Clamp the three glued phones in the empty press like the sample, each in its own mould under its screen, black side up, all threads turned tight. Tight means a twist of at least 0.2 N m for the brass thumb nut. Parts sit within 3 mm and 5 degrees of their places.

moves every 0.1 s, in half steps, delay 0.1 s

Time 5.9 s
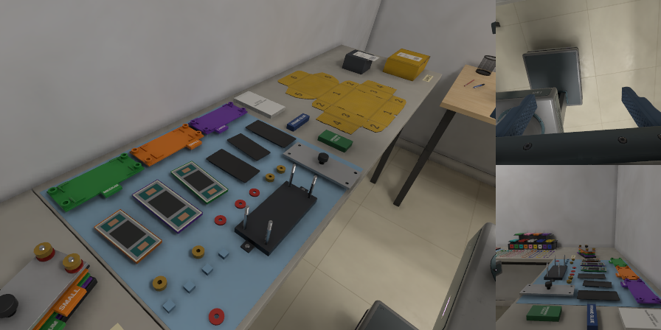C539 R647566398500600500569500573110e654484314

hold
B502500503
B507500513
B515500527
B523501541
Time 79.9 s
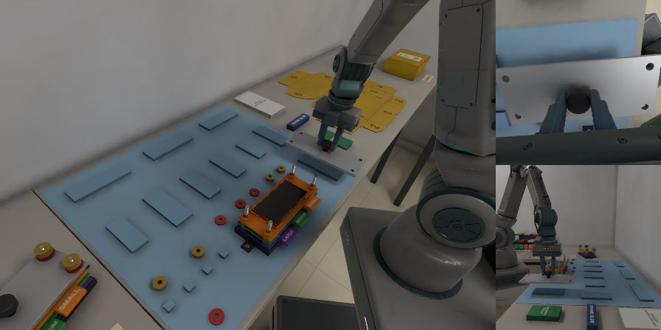C539 R563608417500600500582500442029e571489354

R450454430500438500500
R440484417500426500500
R438494416500422500500
R440500415498422501500
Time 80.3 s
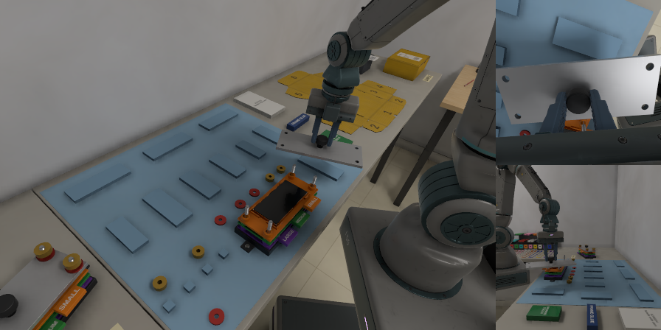C539 R554603404500600500598500480029e581486346

R440500415498424501500
R440500415498424501500
R438498416500424500500
R440500415500426500500
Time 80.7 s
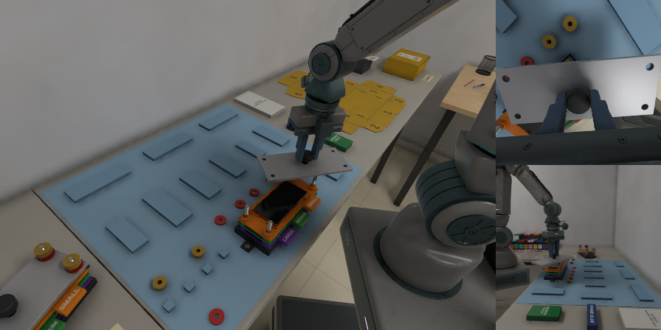C539 R541603387500600500594500535029e586485341

R441498419498428501500
R453498433498440501500
R465498453498456501500
R481498474500478500500
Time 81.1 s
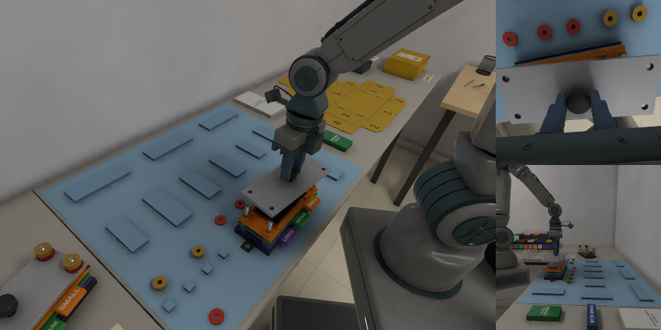C539 R530603371500600500568500574029e586484339

R492498491500492500500
hold
hold
hold
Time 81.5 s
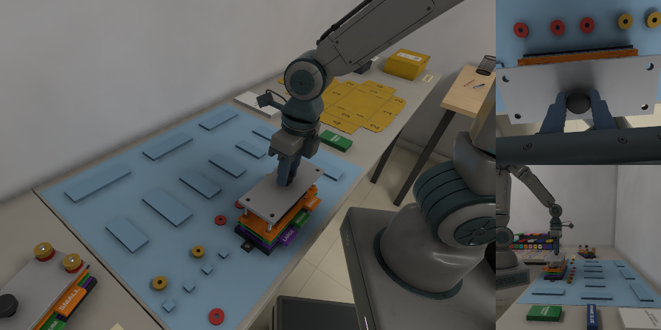C539 R529603369500600500563500578029e585484338

hold
R501506502
R501516502
R500520500
R500520500
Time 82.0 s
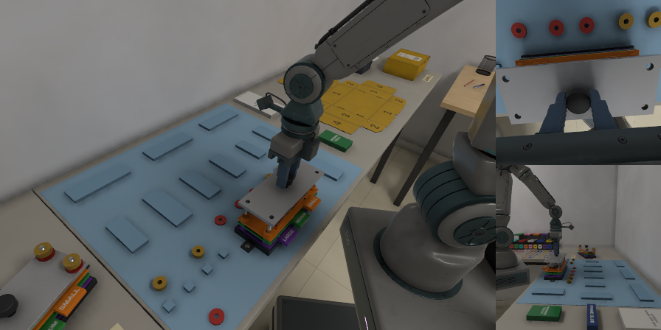C539 R529606369500600500563500578029e583485339

R500526500
R503534500
R500532500
R500522500
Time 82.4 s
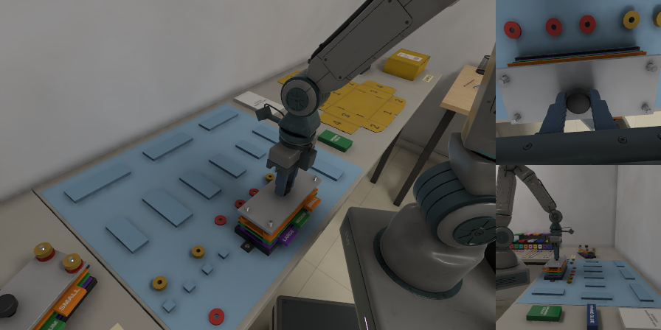C539 R529612369500600499563500578029e577486339

R500510500
hold
hold
R500500500500500500511
